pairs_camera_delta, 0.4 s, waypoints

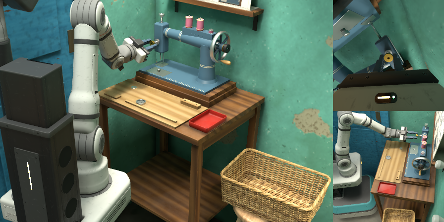R -66 -285 1893, 64 -35 68, -68 -67 29, 25. Base. Camera 793, 1 -89 -46

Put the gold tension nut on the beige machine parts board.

position x=-2 y=+2 z=-3 rotation rx=+30.0 ry=-16.6 rz=+32.1 grip=-25 | base forward=+0 left=+0 turn_left=+0.0
